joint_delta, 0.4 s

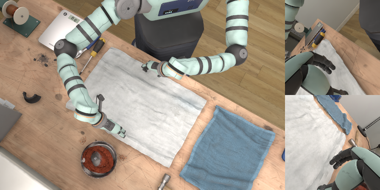R joints 43 76 -18 89 119 -80 -9, 565 -386 47, 0 -1 -100, 70 71 0, 49, tips 12 9 105, 18 71 105, 4 70 105. L joints 86 9 -57 89 121 -94 -15, 347 -171 47, 2 -2 -100, 69 72 0, 50, tips 13 -8 105, 18 -71 105, 4 -71 105. Torso joints 153. Camera 732 -307 1040, -28 6 -96, 23 97 0

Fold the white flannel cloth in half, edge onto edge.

R480479498490477522476500t500500500i500499501m500500500 L467493488494465516471500t500500500i500500500m500500500
